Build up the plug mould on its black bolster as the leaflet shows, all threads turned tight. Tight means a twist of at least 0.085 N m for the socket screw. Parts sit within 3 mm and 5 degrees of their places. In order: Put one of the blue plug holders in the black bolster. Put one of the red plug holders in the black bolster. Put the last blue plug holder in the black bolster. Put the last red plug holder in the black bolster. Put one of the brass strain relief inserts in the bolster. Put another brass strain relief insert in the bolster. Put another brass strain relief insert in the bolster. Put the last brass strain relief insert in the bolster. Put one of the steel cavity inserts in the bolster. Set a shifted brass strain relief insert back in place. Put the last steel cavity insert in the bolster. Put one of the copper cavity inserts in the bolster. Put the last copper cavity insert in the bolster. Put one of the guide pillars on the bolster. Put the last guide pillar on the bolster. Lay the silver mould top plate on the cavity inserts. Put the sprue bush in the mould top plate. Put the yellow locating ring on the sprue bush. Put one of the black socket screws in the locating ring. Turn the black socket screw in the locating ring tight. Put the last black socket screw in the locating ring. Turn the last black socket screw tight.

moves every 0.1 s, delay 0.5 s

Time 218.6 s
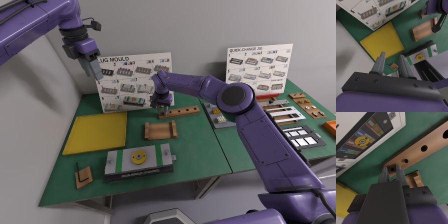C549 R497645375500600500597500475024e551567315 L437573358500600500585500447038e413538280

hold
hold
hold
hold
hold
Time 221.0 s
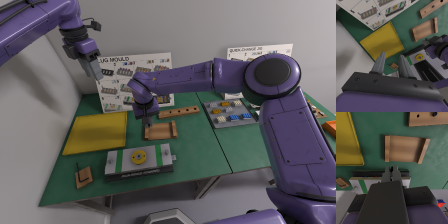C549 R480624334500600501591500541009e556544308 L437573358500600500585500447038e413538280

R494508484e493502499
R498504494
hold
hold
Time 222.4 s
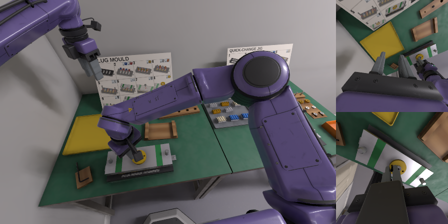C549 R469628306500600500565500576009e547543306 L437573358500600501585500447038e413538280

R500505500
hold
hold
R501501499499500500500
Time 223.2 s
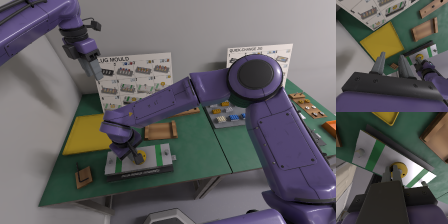C549 R469632306500600501565499576009e546544307 L437573358500600500585500447038e413538280

R500500499500527500500
R500500499500549500500
R500500499500565500500e499496498
R500500499500571500500
R500500499500573501500
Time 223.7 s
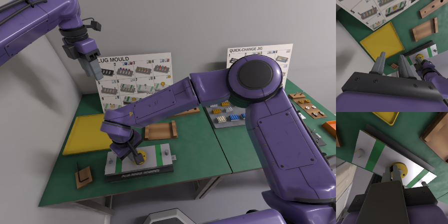C549 R469632306500600500565500576008e546545307 L437573358500600500585500447038e413538280

R500500499500574501500
R500500499500574501500e499495497
R500500499500574500500
R500500499500574500500
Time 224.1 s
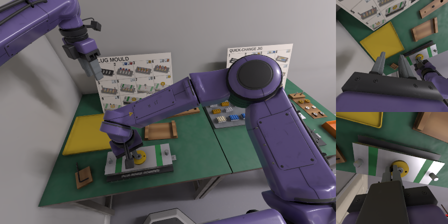C549 R469632306500600500594500535008e546544306 L437573358500600500585500447038e413538280

R500500499500573500500
R500500499500573500500e497494496
R499500499500573500500
R499500499500574500500
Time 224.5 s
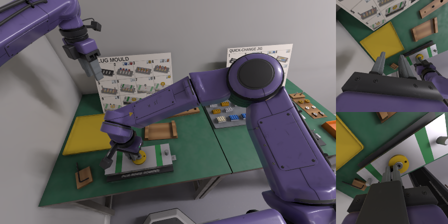C549 R469632306500600500590500456008e546543306 L437573358500600500585500447038e413538280

R499500499500574500500e497493494
R499500499500574501500
R499500499500573501500
R499500499500573500500e496491493
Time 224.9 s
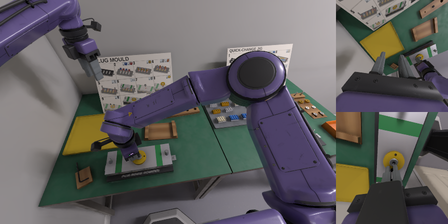C549 R469632306500600500530500405008e545541305 L437574358500600500585500447038e413538280

R499500500500573500500
R500500500500574500500
R500500500500574500500
R500500500500574500500e493490490
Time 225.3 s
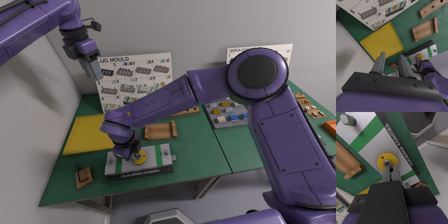C549 R469632306500600500451500413008e544539303 L437573358500600500585500447038e413538280

R500500500500573500500
R500500500500573499500
R500500500500573499500
R500500500500573499500e490488485
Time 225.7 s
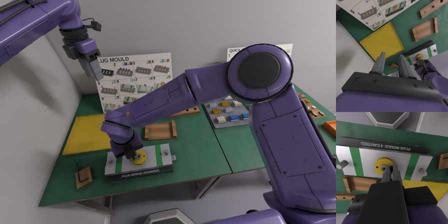C549 R469632306500600500403500476008e542536301 L437573358500600501585500447038e413538280

R500500500500573500500
R500500499500573500500
R500500499500567500500
R501500499500547499500
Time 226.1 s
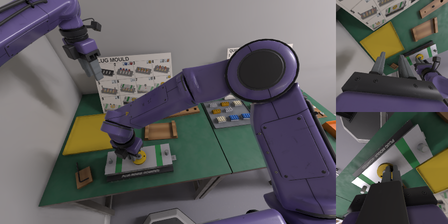C549 R469632306500600500416500554008e540533297 L437573358500600500585500447038e413538280

hold
hold
R501500499500502500500
hold
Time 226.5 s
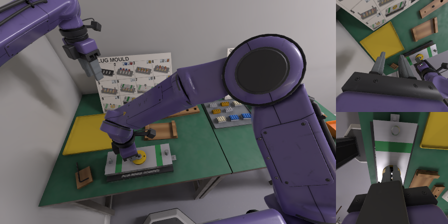C549 R469632306500600500481500598008e537529293 L437573358500600500585500447038e413538280

hold
R501499499500499500510
R501498499500496500507
R501498499500478500500
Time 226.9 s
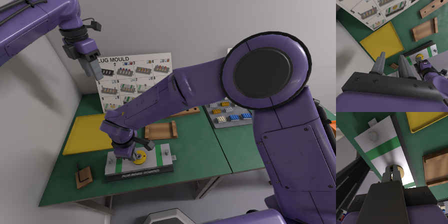C549 R469632306500600500512500599008e536528291 L437573358500600500585500447038e413538280

R500499500500457500500e506506509
R500500500500439500500
R499500501500432500500
R500500500500430500500
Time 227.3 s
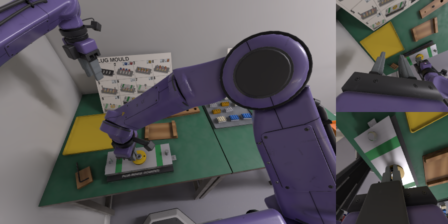C549 R469632306500600500512500599015e536528291 L437573358500600500585500447038e413538280

R500499500500429500500e508510513
R500500500500429500500
R500500500500429500500
R500500500500429500500
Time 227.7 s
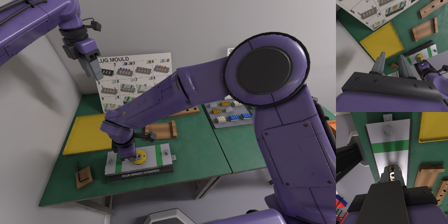C549 R469632306500600500459500591015e538531295 L437573358500600501585500447038e413538280

R500500500500429500500e505509508
R500500500500429500500
R500500500500429500500
R500499499500429500500
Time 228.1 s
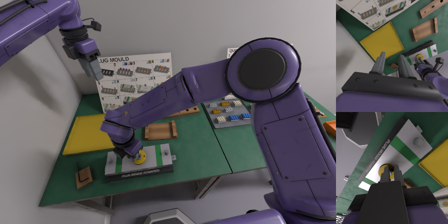C549 R469632306500600500406500535015e541534299 L437573358500600501585500447038e413538280

R500500499500429500500
R500500500500429500500e504506505
R500500500500429500500
R500500500500429500500
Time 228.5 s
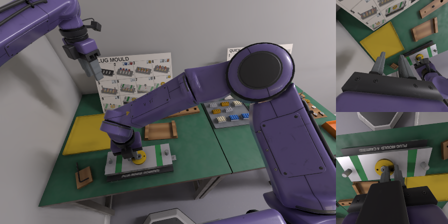C549 R469632306500600500409500459015e543537302 L437573358500600501585500447038e413538280

R500500500500429500500
R500500500500429500500e503505504
R500500500500429500500
R501499500500429500500
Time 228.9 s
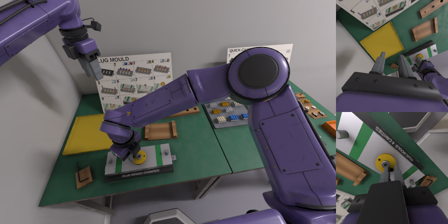C549 R469632306500600500465500406015e544540304 L437573358500600500585500447038e413538280

R500500500500429500500
R500500500499429500500e502504503
R500500500500429500500
R500500500500429500500
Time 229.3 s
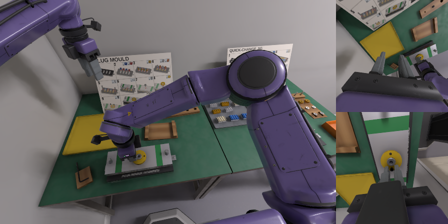C549 R469632306500600500542500409015e545541305 L437573358500600501585500447038e413538280

R500500500500429500500
R500500500500429500500
R500500500500429500500
R500500500500429500500e501501501
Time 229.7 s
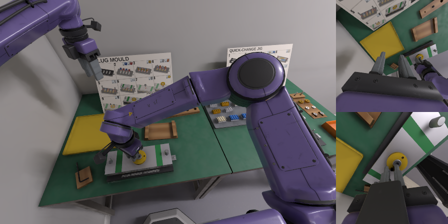C549 R469632306500600500594500465015e546543306 L437573358500600501585500447038e413538280

R500500500500433500500
R500499500500451500500
R500499500500472500500
hold
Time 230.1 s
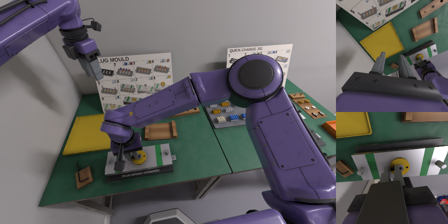C549 R469632306500600500591500542015e547545307 L437573358500600501585500447038e413538280

R501500500
hold
hold
R500500500500500500484
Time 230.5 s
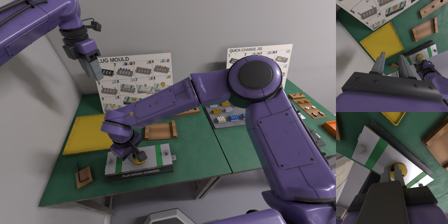C549 R469632306500600500550500586015e547545308 L437574358500600501585500447038e413538280

hold
hold
hold
hold
hold
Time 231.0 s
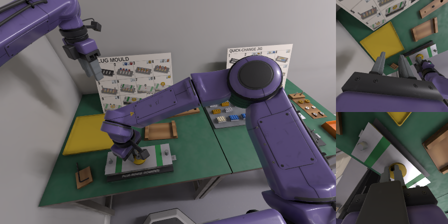C549 R469632306500600500548500588015e547545308 L437574358500600501585500447038e413538280

R500500500500512500500
R500500500500533500500
R500500500500553500500
R500500500500565500500e498496497
R500500500500569500500
R500500500500571500500
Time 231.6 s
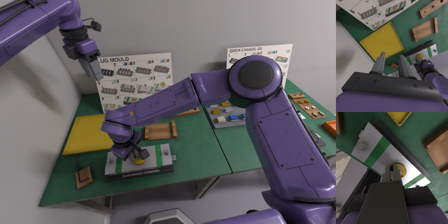C549 R469632306500600500548500588009e547545308 L437574358500600501585500447038e413538280

R500500500500571500500
R500500500500571500500
R500500500500571500500e497495497
R500500500500571500500
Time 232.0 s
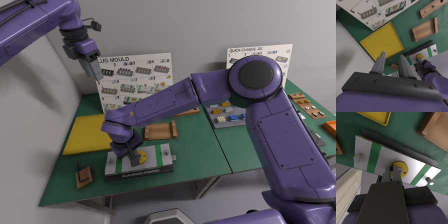C549 R469632306500600500587500550009e547544307 L437573358500600500585500447038e413538280

R500500500500571500500
R500500500500571500500
R500500499500571500500e497494495
R501500499500571500500
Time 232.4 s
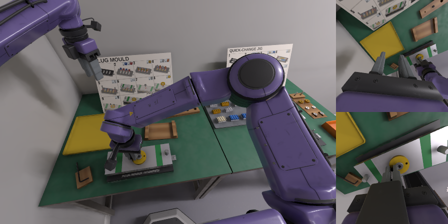C549 R469632306500600500596500474009e546543306 L437573358500600501585500447038e413538280

R501500499500571500500
R501500499500571500500
R501500499500571500500e496493495
R501500499500571500500
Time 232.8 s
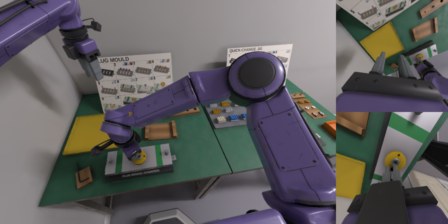C549 R469632306500600500549500413009e545542305 L437574358500600501585500447038e413538280

R501500499500571500500
R501500499500571499500e494491492
R500500499499571500500
R500500499499571500500
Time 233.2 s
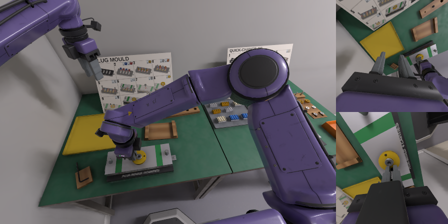C549 R469632306500600500473500404009e545540304 L437573358500600500585500447038e413538280

R500500499500571500500
R500500499500571500500e493490490
R500500499500571500500
R500500499499571500500
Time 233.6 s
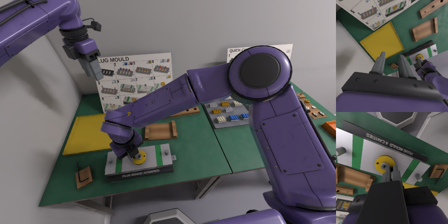C549 R469632306500600500409500460009e543537302 L437574358500600500585500447038e413538280

R500500499500571500500e492489488
R500500499500571500500
R500500499500571500500
R500500499500571500500e490489484
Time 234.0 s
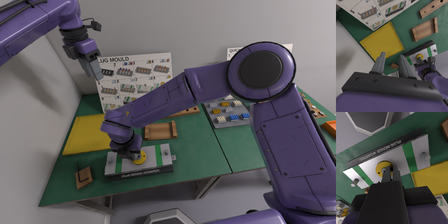C549 R469632306500600500404500527009e541534299 L437573358500600500585500447038e413538280

R500500499500559500500
R500500499500538500500
R500500499500518500500
hold
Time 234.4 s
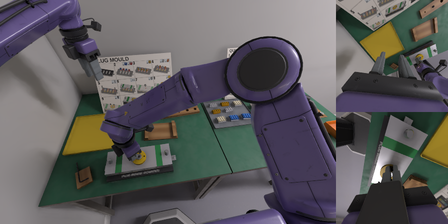C549 R469632306500600500451500587009e539531295 L437574358500600500585500447038e413538280

hold
hold
R500499499500500500510
R500498499499496500507
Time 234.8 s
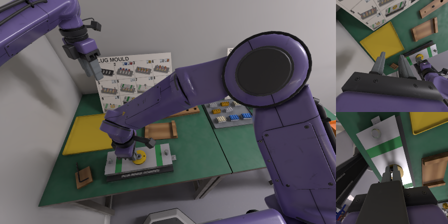C549 R469632306500600500510500600009e536529292 L437573358500600500585500447038e413538280

R500498500500478500500
R500499501500456500500
R500500501500439500500
R500500500500432500500e508510513
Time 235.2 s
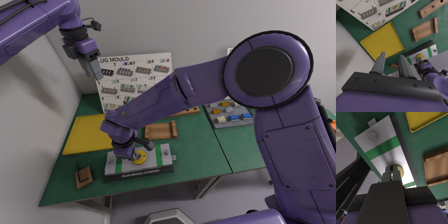C549 R469632306500600500513500599011e536528292 L437573358500600500585500447038e413538280

R500500500500430500500
R500500500500429500500
R500500500500429500500
R500500500500429500500e506509510
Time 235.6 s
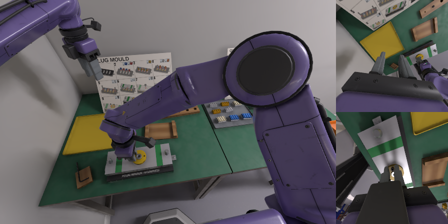C549 R469631306500600500486500599016e538530295 L437573358500600501585500447038e413538280

R500500500500429500500
R500500500500429500500
R500500500500429500500
R500500500500429500500
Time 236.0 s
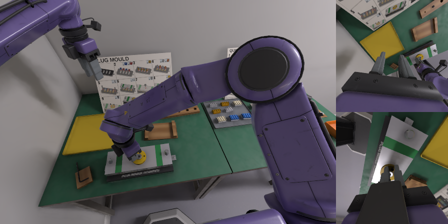C549 R469631306500600500421500561016e541534299 L437573358500600501585500447038e413538280

R500501500500429500500e504507506
R500501500500429500500
R500500500500429500500
R500500499500429500500
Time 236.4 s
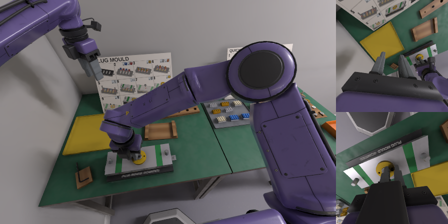C549 R469632306500600500401500487016e543537302 L437573358500600501585500447038e413538280

R500500500500429500500e504505504
R500500500500429500500
R500500500500429500500
R500500500500429500500
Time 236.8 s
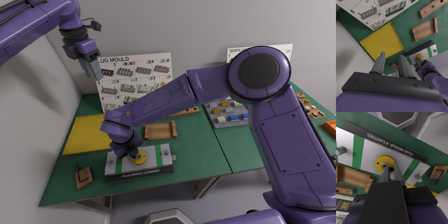C549 R469632306500600500439500420016e544540304 L437573358500600501585500447038e413538280

R500500500500429500500
R500500500499429500500e502504503
R500500500499429500500
R500500500500429500500
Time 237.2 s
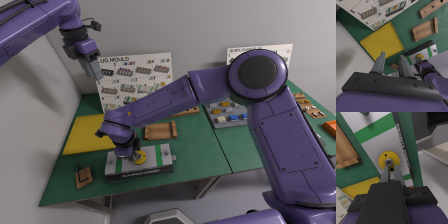C549 R469632306500600500514500401016e545541305 L437573358500600500585500447038e413538280

R500500499500429500500
R500500499500429500500
R500500500500429500500e501502501
R500501500500429500500
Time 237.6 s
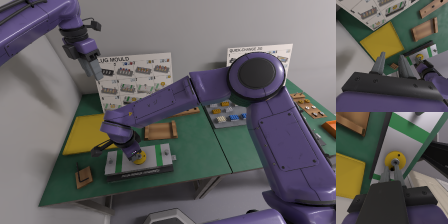C549 R469632306500600500580500440016e546543306 L437573358500600501585500447038e413538280

R500500500500429500500
R501500500500433500500
R501500500500451500500
R501500500500472500500
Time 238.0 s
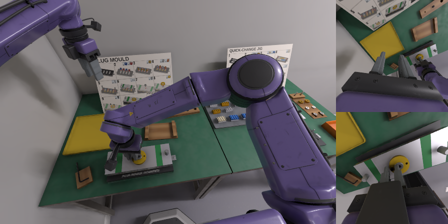C549 R469632306500600500599500514016e547545307 L437573358500600501585500447038e413538280

R500500500
hold
hold
hold
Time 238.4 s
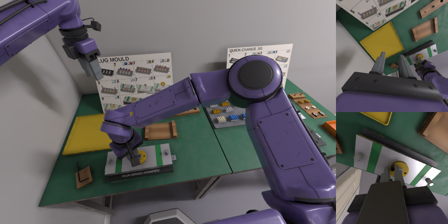C549 R469632306500600500562500579016e547545308 L437573358500600501585500447038e413538280

R500500500500500500484
hold
hold
hold
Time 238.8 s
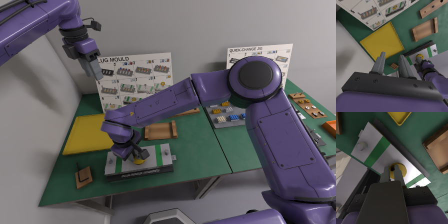C549 R469632306500600500548500588016e547546308 L437573358500600501585500447038e413538280

hold
hold
R500500500500512500500
R500500500500533500500
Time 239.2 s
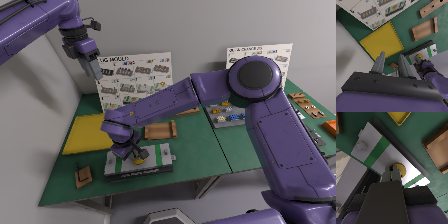C549 R469632306500600500548500588008e547546308 L437573358500600501585500447038e413538280

R500500500500553500500e498496498
R500500500500565500500
R500500500500570500500
R500500500500571500500
R500500500500571500500
R500500500500571500500e498494496
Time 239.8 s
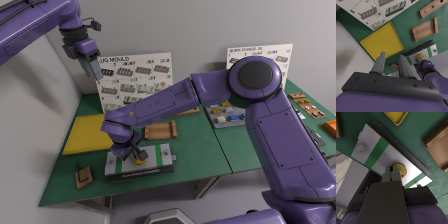C549 R469632306500600500563500577008e547545308 L437573358500600501585500447038e413538280

R500500500500571500500
R500500500500571500500
R500500500500571500500
R500500500500571500500
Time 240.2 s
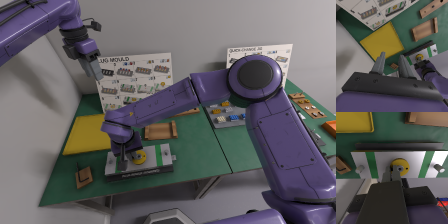C549 R469632306500600500599500512008e546545307 L437574358500600501585500447038e413538280

R500500500500571500500
R500500500500571500500e497493495
R500500499500571500500
R500500499500571500500
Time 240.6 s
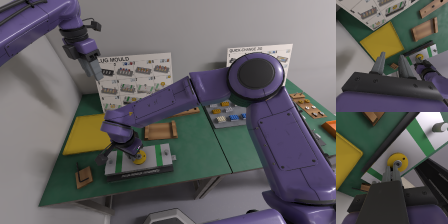C549 R469632306500600500579500438008e546543306 L437573358500600501585500447038e413538280

R500500499500571499500
R500500499500571499500
R500500499500571500500e495492494
R500500499500571500500
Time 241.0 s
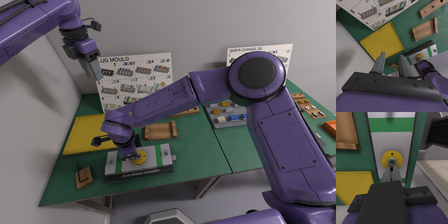C549 R469632306500600500512500401008e545541305 L437573358500600500585500447038e413538280

R500500499500571500500
R500500499500571500500
R500500499500571500500e495491491
R500500499500571500500
